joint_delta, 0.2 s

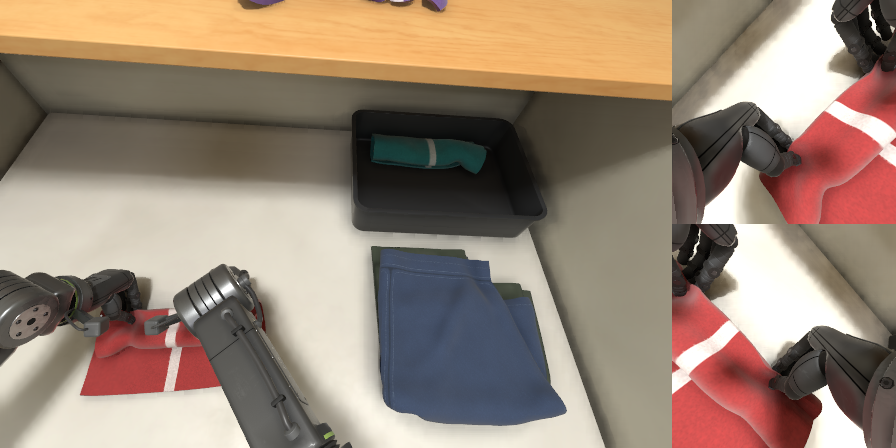R joints 43 7 -56 55 31 -55 28, 576 -21 22, -22 4 -98, 95 24 -20, 4, tips 13 23 104, 18 40 105, 3 40 106, -11 40 102, -24 40 92. L joints 28 13 -31 68 21 -63 20, 565 129 22, -21 -7 -97, -97 10 20, 4, tips 15 -21 104, 17 -37 104, 4 -38 105, -10 -38 103, -23 -40 92. Torso joints 841. Base. Camera 410 -183 590, 52 -5 -85, 2 -100 7

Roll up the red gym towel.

R517531429524521534558496t506545475i497477486m502485491r500499499l500500500 L483505502516484527512496t504456476i497520487m501512492r500500500l500500500
